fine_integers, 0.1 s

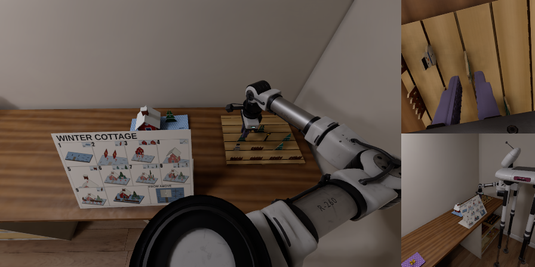R 698 -193 79, 0 0 -100, 100 2 0, 18. Base. Head 0 53. Camera 244 0 669, 61 0 -80, 0 -100 0
69839,-19349,7882,-22009,-22359,14,1770,0,0,0,-14,9201

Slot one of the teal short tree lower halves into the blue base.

69835,-19269,5870,-22014,-22357,-7,1770,0,11,1,-14,9195
